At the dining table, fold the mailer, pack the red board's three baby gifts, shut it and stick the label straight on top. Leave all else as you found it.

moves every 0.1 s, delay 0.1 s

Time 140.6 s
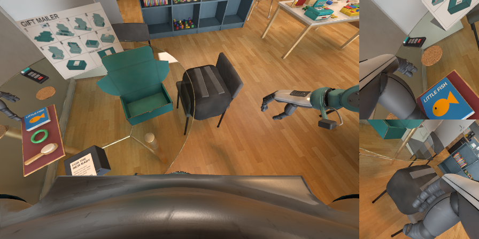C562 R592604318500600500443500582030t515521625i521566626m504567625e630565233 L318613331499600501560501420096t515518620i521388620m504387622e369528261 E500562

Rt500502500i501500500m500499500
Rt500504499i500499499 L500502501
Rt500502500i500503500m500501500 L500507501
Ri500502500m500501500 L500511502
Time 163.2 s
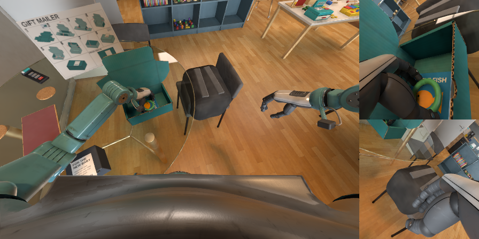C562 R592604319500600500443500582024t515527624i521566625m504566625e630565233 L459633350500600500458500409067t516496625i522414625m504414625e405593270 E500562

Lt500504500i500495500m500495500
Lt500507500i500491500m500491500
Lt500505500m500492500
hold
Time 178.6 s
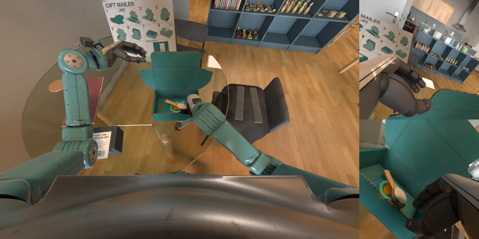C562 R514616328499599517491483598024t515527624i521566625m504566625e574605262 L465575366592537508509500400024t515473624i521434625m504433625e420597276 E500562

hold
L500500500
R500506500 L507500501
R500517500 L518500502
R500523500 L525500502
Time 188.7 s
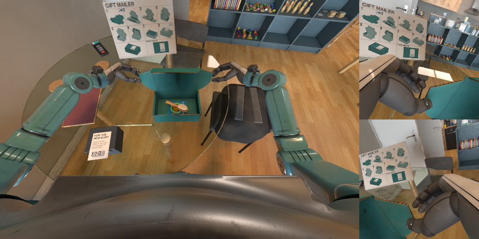C562 R540599365417555510512500599022t515529624i521565625m504565625e590597268 L456599363583555513516500401022t515472625i521435625m505434625e391584267 E500562

R491499500t500504500i500496500m500496500 L508499500t500493500i500504500m500505500
Ri500495500 Li500504500m500505500
Rt500503500i500495500m500496500 Lt500494500i500504500m500505500
Rt500503500i500495500m500496500 Lt500494500i500504500m500505500
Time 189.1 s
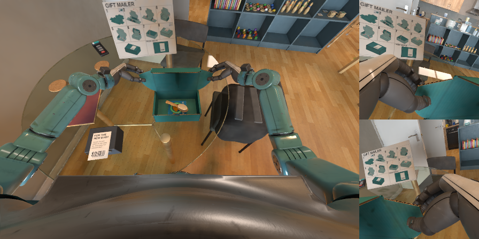C562 R536599365417555510512500599014t515532624i521561625m504562625e589598269 L459599363583555514516500401011t515465625i521439625m505439625e392585267 E500562

Ri500495500m500496500 L500500500t500494500i500504500m500505500
Rt500503500i500495500m500496500 Lt500494500i500505500m500505500
Rt500503500i500495500m500496500 Lt500498499i500505500
Rt500503501i500495500m500496501 Li500505500m500500499
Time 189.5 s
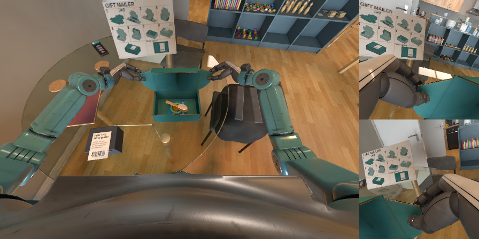C562 R536599365417555510512500599006t515535624i521555626m504557625e589598269 L459599363583555514516500401001t515460625i521444625m505444626e392585267 E500562

Rt500503500m500495500 Lt500497499i500503500m500502499
Rt500504500i500498499m500495500 Lt502486496i500506498m500505498
Rt500506498i499495498m500498499 Lt503476490i499512494m500509496
Rt502516494i499489495m500496497 Lt504469485i498517491m500511495
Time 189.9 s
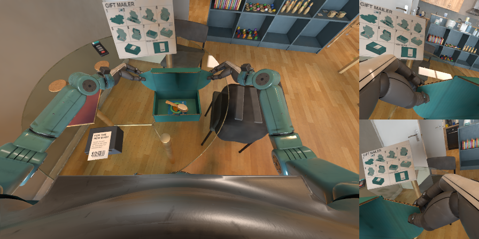C562 R536599365417555510512500599000t515537625i521552626m504553626e589598269 L459599363583555514516500401000t515459625i521446626m504444626e392585267 E500562

Rt503526489i498483492m500492495 Lt504471486
R500501499500501500500t503527487i498481491m500491495 L500500499500498500500
R499501496500510500500 L501501495500490500500
R499501491500519500500m501491495 L503501491500481500500
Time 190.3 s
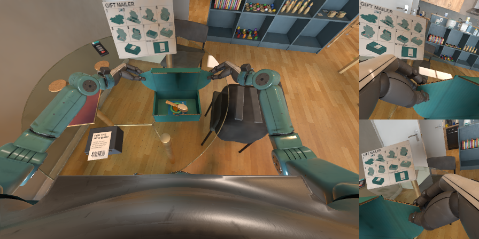C562 R536599365417555512514500599000t515539624i522550625m504553625e588599267 L459599363582555516519500402000t515458625i527448625m504445626e393587265 E500562

R497502487500526500500 L505502487500474500500
R496503485499530500500t504526488m501490495e459523468 L506502486500470500500
R494503484499528501500e464517471 L507502485500472499500t504471486m501512494
R492504484500524501500e472511476 L509503485501476499500
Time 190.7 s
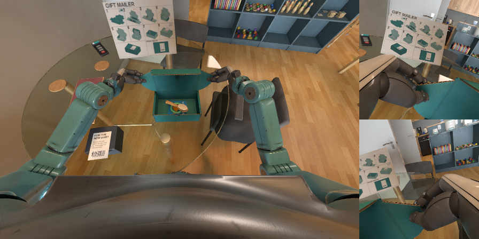C562 R536599360428555542550500587000t514540623i521550625m504554626e575607255 L460599358570555545554500416000t514458624i527449624m504443626e409601255 E500562

R489504484500522501500m501487493e473508480 L512503485501478500500
R485504484500522500500e470506483 L516503485500478499500t506472486i492516491m501514492e548516487
R482503486500518500500e473503489 L519502487500482499500e535509494
R480503489499513501500e479502494 L520502490500487500500e523504500
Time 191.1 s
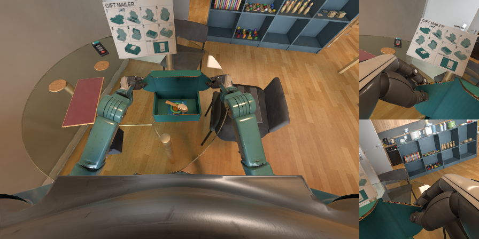C562 R533600355445554563575499566000t514540623i521551625m503553625e564610248 L463600353553554566578500437000t515457624i525447625m505444626e426608249 E500562

R480503492499510501500i498481491m502490495e483500500 L520502493500490500500t506472487m499512495e518502506
R480503494499509500500e485500504 L521502495499491500500e517501509
R480503497499509500500e484499506 L520503498499491500500e521501509
R481502499500508500500i498479490m501494497e484498507 L519503500500493500500
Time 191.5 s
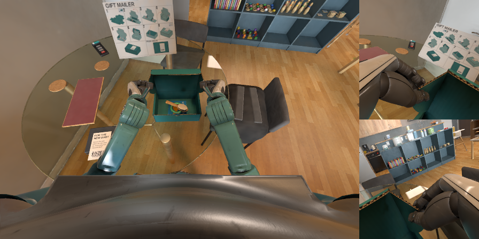C562 R527600352455554571585499553000t517539624i521552626m504550624e558610248 L469600350541554574587500451000t517458625i524445625m505447625e434609252 E500562

R483504498500505501500e489499504 L518504499500496499500
R485506496501502502500e497500501 L516507496501498499500
R488510492502500503500e509501496 L514511492502500498500
R491514489504498503500t499527487e519502492 L511514489503503497500
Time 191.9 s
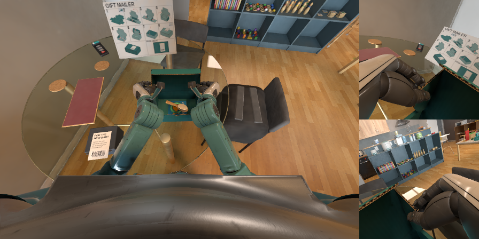C562 R524600350463552577590499544000t518538624i521554626m505551625e556610248 L472600349532551579592502461000t518458625i524442626m504445626e439610250 E500562

R492517487504496504500e520502486 L510517487504504496500t501472486i496521491m500510494
R493519486504496504500e516502481 L509520487504505496500
R493521486504496504500t499526488 L509522487504505496500
R494523488504495504500 L509522489504505497500
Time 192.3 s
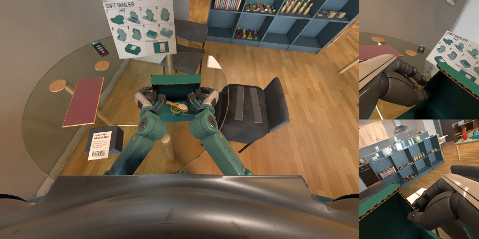C562 R524605345462543582590498543000t518539624i521555627m505553625e563611241 L472605344534543584592501462000t519457624i528441626m503445625e435610241 E500562

R496525490504494504500 L507524490504506497500
R498525491503494504500 L505525492503507497500
R500525493503493504500 L503524494502508497500
R501522495502493504500 L501522496502508498500
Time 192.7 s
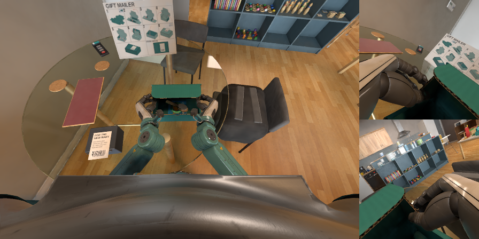C562 R525612341457534584589498546000t515539624i522555627m505554626e569610234 L472612340538533586591501459000t517457624i530441626m503444626e430610234 E500562

R501518497500494502500 L501518498500507499500
R500513499498495501500t502525489m500489494 L501513499498506499500
R500510500i497475488
R500508501497497500500
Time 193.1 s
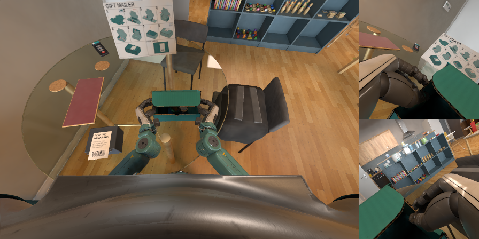C562 R525615340453529583587498550001t514538624i522555627m505554626e572610232 L471616338543528586589501455000t516458624i530442626m503443626e427609232 E500562

R500507501 Lt504471486m502513494
hold
Rt503520492i498481492m500493496
Rt501507498i499493498m500498499
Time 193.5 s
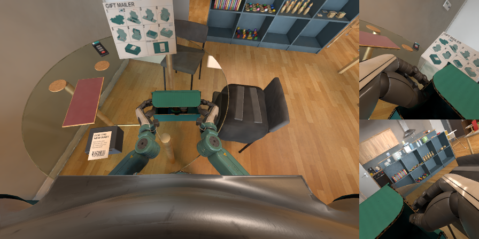C562 R526616339452530583586499551000t513538624i521554626m505553625e572610232 L471616338543529585589501455000t518458624i530442626m505443626e427609231 E500562

Rt500499500i501501500m500501500
Rt500499500i502502500m500502500
Rt499498500i501502500m500503501
Rt500498500i500502500m500503501 Lt504471486
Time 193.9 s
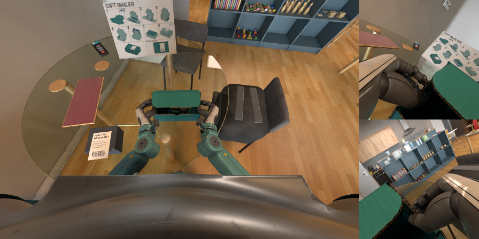C562 R525617339451531582586500552004t514536624i521556627m505554625e573609232 L471616338543530585589501454000t518458624i530442626m505443626e427609231 E500562

Rt500495500i500508500m500507500
Rt501493500i500510499m500507500
Rt501494500i500509498 L501504500
Rt501496500i500502499
